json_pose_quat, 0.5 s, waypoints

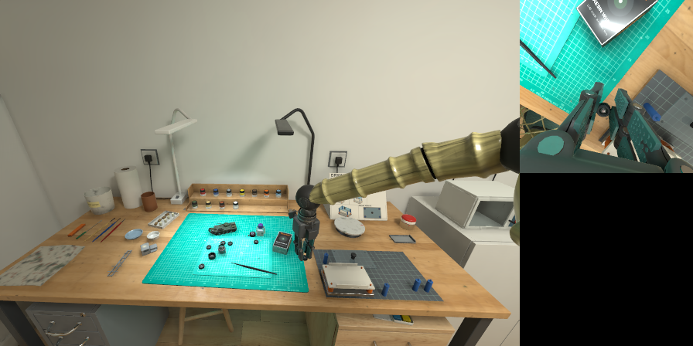R 700 -272 84, 0 0 -100, 12 -99 0, 21. Base. Camera 142 -16 647, 91 -15 -38, -16 -99 0
{"arm": {"position": [0.700, -0.272, 0.084], "rotation": [0.001, -0.998, -0.061, 0.002], "gripper": 0.021}, "base": [0.000, 0.000, 0.000]}

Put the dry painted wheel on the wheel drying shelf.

{"arm": {"position": [0.622, -0.373, 0.092], "rotation": [-0.002, -0.999, 0.053, 0.008], "gripper": 0.000}}
